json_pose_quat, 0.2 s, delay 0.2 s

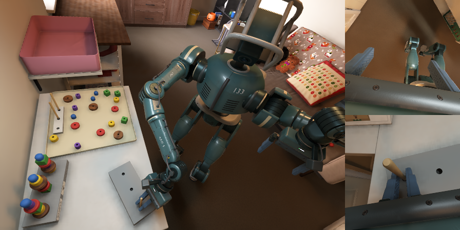R 631 -4 63, 60 -21 -77, -33 -94 0, 15. L 300 293 320, 0 0 -100, 0 -100 0, 110. Base. Camera 753 79 778, -60 -26 -76, -57 80 17
{"right": {"position": [0.631, -0.004, 0.063], "rotation": [0.058, 0.927, -0.158, 0.335], "gripper": 0.015}, "left": {"position": [0.300, 0.293, 0.320], "rotation": [0.000, 1.000, 0.000, 0.000], "gripper": 0.110}, "base": [0.000, 0.000, 0.000]}

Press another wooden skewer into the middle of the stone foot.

{"right": {"position": [0.625, -0.002, 0.069], "rotation": [0.059, 0.927, -0.158, 0.335], "gripper": 0.028}}
